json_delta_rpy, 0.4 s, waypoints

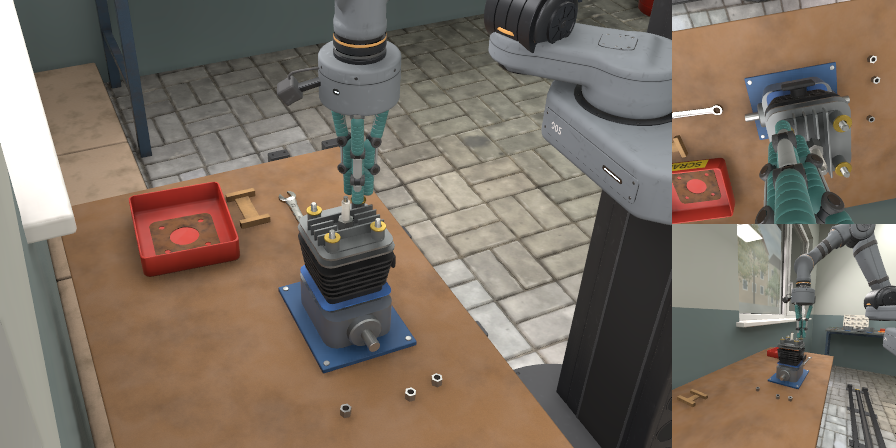R 478 -12 196, -1 0 -100, -54 84 0, 12. Base. Camera 863 844 852, -30 -74 -61, -92 38 0

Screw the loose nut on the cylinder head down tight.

{"arm": {"position": {"x": -0.4, "y": -0.9, "z": 0.1}, "rotation": {"roll": -0.1, "pitch": 0.0, "yaw": -0.2}, "grip": 0.17}}
